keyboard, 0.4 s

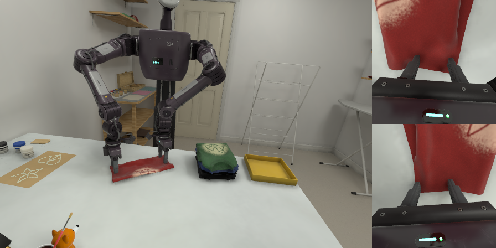R -307 534 793, -1 100 0, 50 1 -87, 56. L -87 534 908, 0 100 0, -50 0 86, 58. Base. Camera 548, 2 34 94, 100 -7 0

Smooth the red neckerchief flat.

R> a1 w4 z4
